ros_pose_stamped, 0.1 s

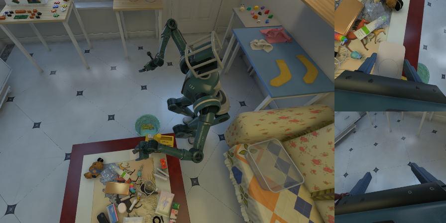R 410 -332 748, 52 -53 -67, -71 -71 1, 110. L 556 369 622, 54 -12 -83, -6 -99 10, 73. Base. Camera 448 734 1738, -12 -51 -85, -98 19 3
right_pose: {position: {x: 0.4105, y: -0.3316, z: 0.7483}, orientation: {x: 0.844, y: -0.349, z: 0.375, w: 0.159}}
right_gripper: {position: 0.1099}
left_pose: {position: {x: 0.5555, y: 0.3689, z: 0.6220}, orientation: {x: 0.957, y: -0.016, z: 0.282, w: 0.059}}
left_gripper: {position: 0.0727}
base: {forward: 0.0000, left: 0.0000, turn_left: 0.000}

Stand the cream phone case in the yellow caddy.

left_pose: {position: {x: 0.5316, y: 0.3673, z: 0.6773}, orientation: {x: 0.962, y: 0.065, z: 0.229, w: 0.136}}
left_gripper: {position: 0.0580}
base: {forward: -0.0001, left: -0.0002, turn_left: 0.000}
